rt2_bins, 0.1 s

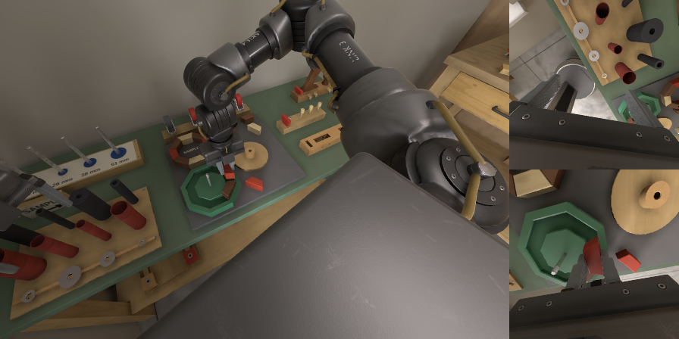R 444 -210 954, 0 0 -100, -19 -98 0, 24. L 440 180 1110, 0 0 -100, 61 -80 0, 110. Camera 106 -46 1463, 45 -37 -82, -64 -77 0

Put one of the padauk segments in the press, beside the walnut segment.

0 128 128 126 128 128 128 255 128 128 128 128 128 128 0
